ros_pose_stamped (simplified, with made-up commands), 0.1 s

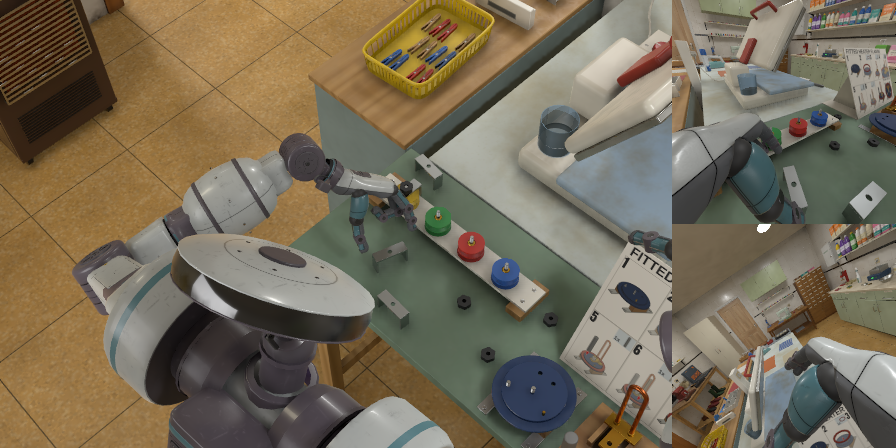R 618 -284 1386, 43 77 -47, 87 -50 -2, 119, tips 21 -14 152, 30 130 154, 6 130 155. L 586 273 881, -19 -50 -85, -93 37 -1, 62, tips 21 -1 154, 21 -114 155, 9 -54 93. Camera -258 -520 2547, 39 44 -81, 68 -73 -6
right_pose: {position: {x: 0.6184, y: -0.2839, z: 1.3863}, orientation: {x: -0.744, y: -0.423, z: -0.443, w: 0.266}}
right_gripper: {position: 0.1190}
right_thumb: {thumb_x: 0.0213, thumb_y: -0.0135, thumb_z: 0.1519}
right_index: {index_x: 0.0300, index_y: 0.1296, index_z: 0.1536}
right_middle: {middle_x: 0.0057, middle_y: 0.1302, middle_z: 0.1545}
left_pose: {position: {x: 0.5857, y: 0.2728, z: 0.8812}, orientation: {x: 0.539, y: -0.795, z: 0.160, w: 0.227}}
left_gripper: {position: 0.0624}
left_thumb: {thumb_x: 0.0213, thumb_y: -0.0013, thumb_z: 0.1535}
left_index: {index_x: 0.0212, index_y: -0.1143, index_z: 0.1548}
left_middle: {middle_x: 0.0087, middle_y: -0.0540, middle_z: 0.0926}

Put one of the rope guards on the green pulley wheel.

right_pose: {position: {x: 0.6185, y: -0.2839, z: 1.3861}, orientation: {x: -0.744, y: -0.423, z: -0.443, w: 0.266}}
right_thumb: {thumb_x: 0.0212, thumb_y: -0.0135, thumb_z: 0.1519}
left_pose: {position: {x: 0.5808, y: 0.2749, z: 0.8712}, orientation: {x: 0.534, y: -0.799, z: 0.153, w: 0.231}}
left_gripper: {position: 0.0627}
left_thumb: {thumb_x: 0.0214, thumb_y: -0.0015, thumb_z: 0.1535}
left_index: {index_x: 0.0212, index_y: -0.1145, index_z: 0.1548}
left_middle: {middle_x: 0.0087, middle_y: -0.0548, middle_z: 0.0924}
